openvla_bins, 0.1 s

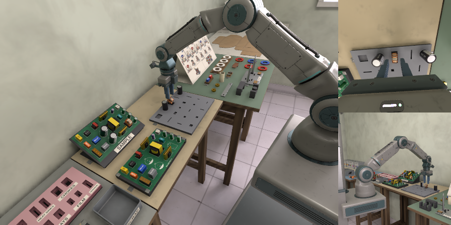R 3 -93 960, 9 77 63, 51 -58 64, 32. Base. Camera 1398, -9 -78 -63

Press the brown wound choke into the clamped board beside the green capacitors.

128 135 133 128 128 128 75 128 128 128
